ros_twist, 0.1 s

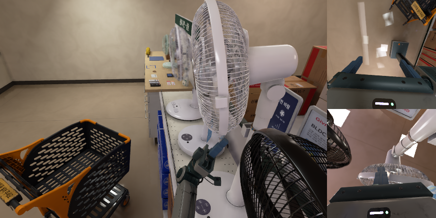R 427 -859 1474, -9 -48 87, 89 -43 -14, 0. L 352 528 1582, 0 0 -100, 0 -100 0, 110. Camera -28 -621 1873, 86 -8 -51, -8 -100 1

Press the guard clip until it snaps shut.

right_twist: {linear: {x: 0.015, y: 0.042, z: 0.011}, angular: {x: 0.00, y: 0.00, z: 0.00}}
right_gripper: {position: 0.000}
left_twist: {linear: {x: 0.000, y: 0.000, z: 0.000}, angular: {x: 0.00, y: 0.00, z: 0.00}}
left_gripper: {position: 0.110}
